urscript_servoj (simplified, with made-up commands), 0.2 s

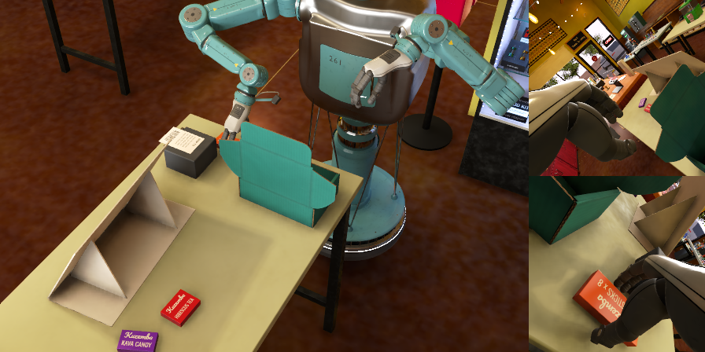R joints 83 56 -95 130 31 -82 83, 466 -226 19, 0 -10 -99, 100 -6 0, 73, tips 15 3 124, 21 90 125, 4 90 125. L joints 104 52 -48 112 75 -82 33, 538 193 401, 34 -16 -93, -84 39 -38, 40, tips 15 -20 124, 21 -74 125, 4 -75 125. Torso joints 232. Base. Camera 1733 594 1385, -62 -35 -71, -49 87 -1
right: servoj([1.4408, 0.9759, -1.6568, 2.2724, 0.5366, -1.4264, 1.4548])
right: rq_move(62)
right: set_thumb([0.015, 0.003, 0.124])
right: set_index([0.021, 0.090, 0.125])
right: set_middle([0.004, 0.090, 0.125])
left: servoj([1.8077, 0.9007, -0.8309, 1.9618, 1.3033, -1.4249, 0.5796])
left: rq_move(149)
left: set_thumb([0.015, -0.020, 0.124])
left: set_index([0.021, -0.074, 0.125])
left: set_middle([0.004, -0.075, 0.125])
set_torso([0.232])
set_base([0.000, 0.000, 0.0000])

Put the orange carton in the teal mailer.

right: rq_move(84)
right: set_thumb([0.015, 0.008, 0.124])
right: set_index([0.021, 0.085, 0.125])
right: set_middle([0.004, 0.085, 0.125])
left: rq_move(148)
left: set_thumb([0.016, -0.019, 0.124])
left: set_index([0.021, -0.075, 0.125])
left: set_middle([0.004, -0.074, 0.125])
